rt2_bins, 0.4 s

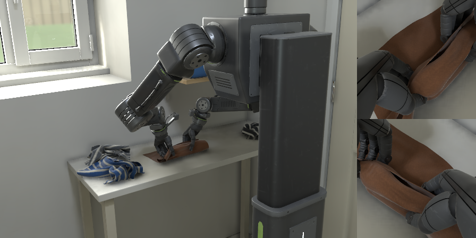R 493 -51 825, -45 27 -85, 89 21 -40, 4, tips 13 33 103, 18 50 104, 4 50 104, -10 54 102, -23 60 92. L 493 36 823, -44 -27 -86, -89 20 40, 2, tips 13 -34 102, 17 -48 104, 4 -50 104, -10 -46 102, -24 -48 92. Base. Camera -798 792 1420, 82 -50 -29, -53 -85 -3

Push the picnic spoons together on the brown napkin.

0 121 128 129 127 162 128 255 128 129 128 127 127 127 128 128 128 128 127 128 128 127 128 122 127 129 127 163 128 252 128 128 128 128 128 128 128 128 128 128 128 128 128 128 128 128 128 128
